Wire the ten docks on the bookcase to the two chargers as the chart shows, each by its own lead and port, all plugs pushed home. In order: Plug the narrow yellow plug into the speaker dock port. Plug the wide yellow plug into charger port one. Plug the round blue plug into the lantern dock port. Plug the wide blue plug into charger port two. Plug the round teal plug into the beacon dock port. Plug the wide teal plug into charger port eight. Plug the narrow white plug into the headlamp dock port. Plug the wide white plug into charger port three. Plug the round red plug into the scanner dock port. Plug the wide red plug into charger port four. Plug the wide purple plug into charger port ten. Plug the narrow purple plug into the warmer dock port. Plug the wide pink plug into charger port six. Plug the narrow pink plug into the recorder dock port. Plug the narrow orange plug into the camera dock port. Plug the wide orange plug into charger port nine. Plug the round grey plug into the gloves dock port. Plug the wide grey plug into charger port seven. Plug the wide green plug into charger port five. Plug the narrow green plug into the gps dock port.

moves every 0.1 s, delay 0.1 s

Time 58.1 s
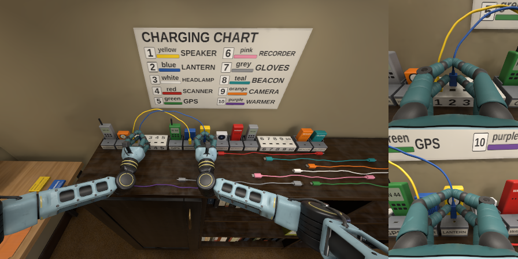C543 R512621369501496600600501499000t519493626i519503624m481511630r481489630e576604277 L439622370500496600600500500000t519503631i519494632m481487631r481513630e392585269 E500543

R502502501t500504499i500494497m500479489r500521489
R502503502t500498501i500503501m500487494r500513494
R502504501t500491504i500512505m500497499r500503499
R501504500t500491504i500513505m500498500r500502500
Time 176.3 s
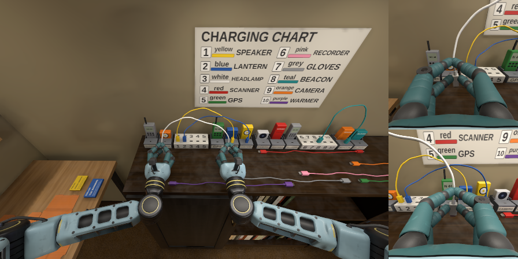C543 R533615347499500600600500501000t519497631i519506632m481513631r481486630e603600262 L469616346499499600600501501000t519502631i519493632m481494630r481516630e401599264 E500543

hold
hold
hold
hold
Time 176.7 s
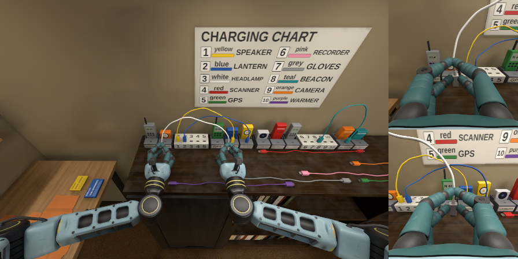C543 R532616347499500600600500501000t519497631i519506632m481513631r481486630e601600262 L468616346499499600600501501000t519502631i519493632m481494630r481516630e400599264 E500543

hold
hold
hold
hold
hold
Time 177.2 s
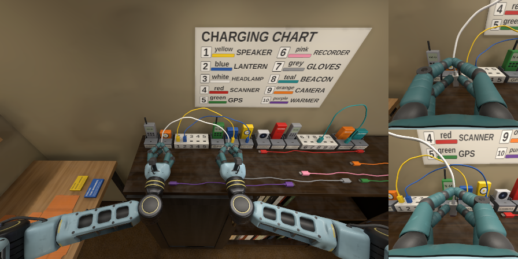C543 R532615347499500600600500501000t519497631i519506632m481513631r481486630e602600262 L468616346499499600600501501000t519502631i519493632m481494630r481516630e400599264 E500543

hold
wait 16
R500501504 L495505507501501500500
R500502509500501500500 L490511518502502500500
R499502508 L488513534502503500500
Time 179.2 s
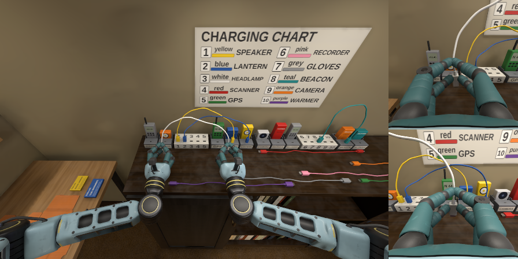C543 R532616347499500600600500501000t519497631i519506632m481513631r481486630e601600262 L468616347499499600600501501000t519502631i519493632m481494630r481516630e400599265 E500543

L491511544
L495507546
L498504541500501500500e514497518
L500502530e512497516
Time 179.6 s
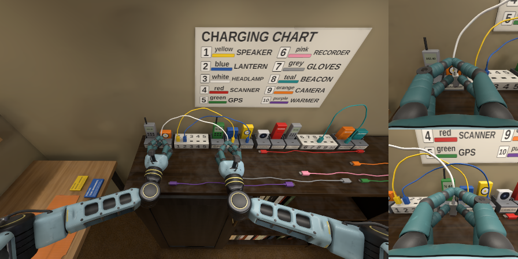C543 R532616349500500600600500500000t519497631i519506632m481513631r481486630e601600263 L465621362502497600600501498000t519502631i519493632m481494630r481516630e403598268 E500543

L500501520
L500500510
R500499499
hold
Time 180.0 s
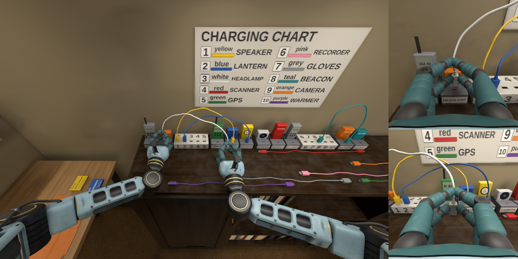C543 R532616349500500600600500500000t519497631i519506632m481513631r481486630e600600263 L464622371502497600600501498000t519502631i519493632m481494630r481516630e406597272 E500543

hold
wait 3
R499499499
hold
hold
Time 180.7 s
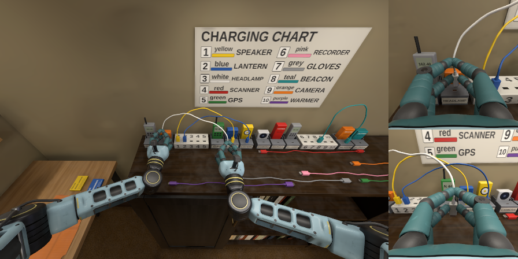C543 R532616349500500600600500500000t519497631i519506632m481513631r481486630e600600263 L464622371502497600600501498000t519502631i519493632m481494630r481516630e406597272 E500543

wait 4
L500502499
L499504499
L499505499
L499504499
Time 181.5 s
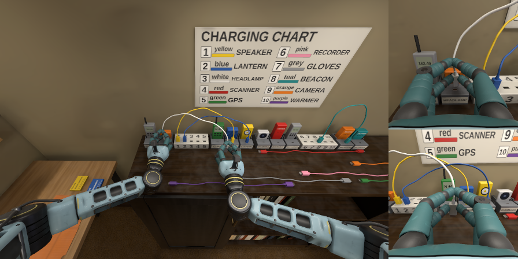C543 R532616349500500600600500500000t519497631i519506632m481513631r481486630e600600263 L464622371502497600600501498000t519502631i519493632m481494630r481516630e406598272 E500543

L500504498
L500504498
L500504499
L500505500
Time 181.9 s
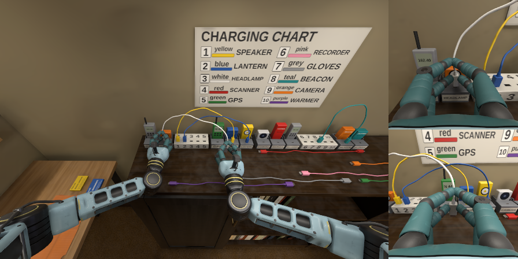C543 R532616349500500600600500500000t519497631i519506632m481513631r481486630e600600263 L464624371502497600600501498000t519502631i519493632m481494630r481516630e407598272 E500543

L500507500
L500509500
L500511501m500536471
L500512502
